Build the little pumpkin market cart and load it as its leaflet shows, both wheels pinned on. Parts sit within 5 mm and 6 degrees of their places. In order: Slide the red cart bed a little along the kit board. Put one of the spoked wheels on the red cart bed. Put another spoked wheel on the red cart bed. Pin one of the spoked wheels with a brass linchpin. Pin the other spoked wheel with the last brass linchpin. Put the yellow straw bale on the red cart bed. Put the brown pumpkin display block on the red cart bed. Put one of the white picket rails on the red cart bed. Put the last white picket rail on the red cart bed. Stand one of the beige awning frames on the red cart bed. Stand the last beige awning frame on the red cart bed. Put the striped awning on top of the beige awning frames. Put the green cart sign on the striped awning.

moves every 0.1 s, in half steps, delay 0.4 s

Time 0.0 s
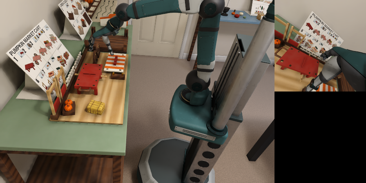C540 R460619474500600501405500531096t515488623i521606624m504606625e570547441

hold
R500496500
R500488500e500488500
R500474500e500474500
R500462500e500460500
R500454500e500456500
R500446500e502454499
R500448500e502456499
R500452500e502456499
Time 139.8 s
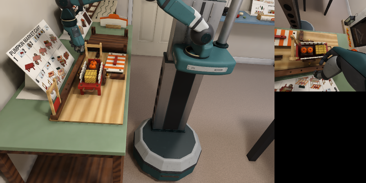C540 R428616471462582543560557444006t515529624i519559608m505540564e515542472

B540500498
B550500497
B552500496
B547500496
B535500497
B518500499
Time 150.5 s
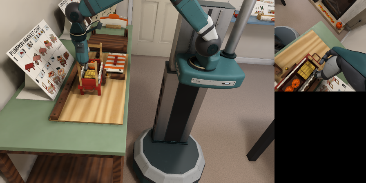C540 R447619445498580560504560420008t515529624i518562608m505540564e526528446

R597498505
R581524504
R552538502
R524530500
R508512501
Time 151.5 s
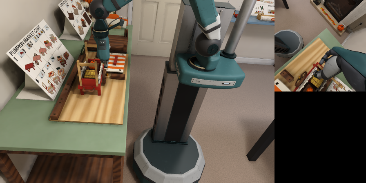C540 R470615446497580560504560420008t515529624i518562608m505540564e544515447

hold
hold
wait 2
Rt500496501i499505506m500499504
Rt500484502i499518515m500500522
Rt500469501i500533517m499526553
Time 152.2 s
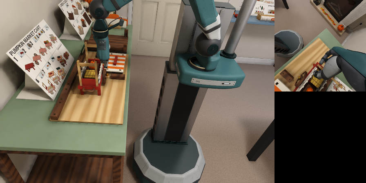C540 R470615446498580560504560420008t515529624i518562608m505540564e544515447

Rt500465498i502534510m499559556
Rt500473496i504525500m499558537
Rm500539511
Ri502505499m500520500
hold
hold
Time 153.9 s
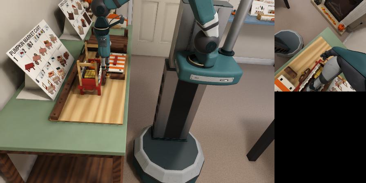C540 R470615455498580560504560420096t515487623i521606624m504606626e544515456

B428500502
B427500502
B429500502
B432500502
B436500502
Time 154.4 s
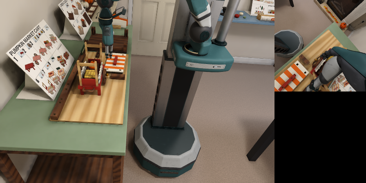C540 R471615485497580560504560420096t515487623i521606624m504606626e545515486

B442500502
B449500502
B457500502
B466500501
B476500501
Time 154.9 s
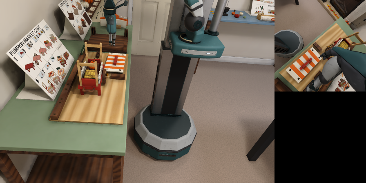C540 R471615520497580560505560420096t515487623i521606624m504606626e546515522

B487500500
hold
hold
hold
hold
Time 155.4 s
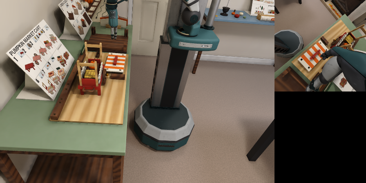C540 R472615541496580560505560420096t515487623i521606624m504606626e546515543

hold
hold
hold
hold
hold
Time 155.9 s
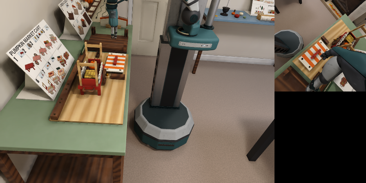C540 R472615542496580560505560420096t515487623i521606624m504606626e546515544

hold
R500510494500516506500t500507502i500495502m500497500
R501520489498534513500t500517502i500485502m500489500
R501530486495550518500i500486501m500489500
R502534485491558524500t500512500i500490500m500489500
R503536482489562523500t500509499i500492499m500489500
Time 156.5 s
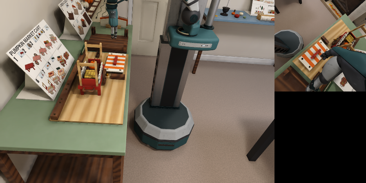C540 R472615541497580560504560420096t515487623i521606624m504606626e546515544

R503534482486562523500t500510500i500490500m500488500
R503536482483562523500t500513500i500490500m500488500
R502536485480562523500t500512500i500489500m500488500
R505534485477560523500t500509500i500489500m500488500
R505534485476558521500t500499500i500499500m500499500
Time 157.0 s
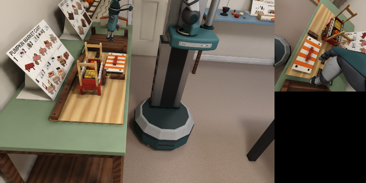C540 R472624537510584552457551426066t515508624i521587626m504589626e548514544

R505534485473558521500t501505499i500496499m500498499
R507536486470558521500t500503500i500495500m500495500
R507536486467556521500i500494500m500495500
R508538488465554520500t500502500m500495500
R508546488463552519500t500505499i500497499m500499499
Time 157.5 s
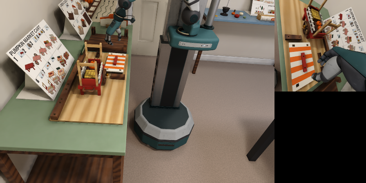C540 R473633533515595527415527454041t515519625i521575626m504576626e550513544

R508554491466546516500t500500499i500499500m500499500
R505564493478528511500t499500500i500501500
R503564497491512505500i500501500
R500544500t500500501
R500518500
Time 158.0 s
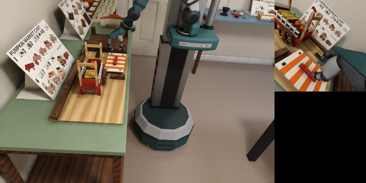C540 R475644528503600492400503496029t515525624i521568625m504570625e547514544

R500502500500500500500
R500500500
hold
hold
hold
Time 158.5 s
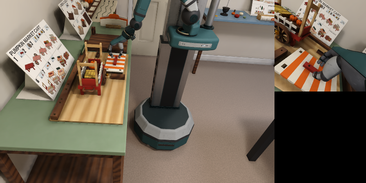C540 R475655527499599485400500505030t515524625i521569625m504570625e536521542

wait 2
R498516501
R500532503
R500534503
R500526500
R500514500
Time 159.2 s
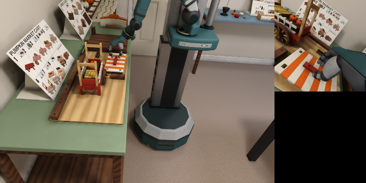C540 R475655527499599485400500505030t515524625i521569625m504570625e536521542

hold
hold
hold
Rt500506500i500496500m500495500
hold
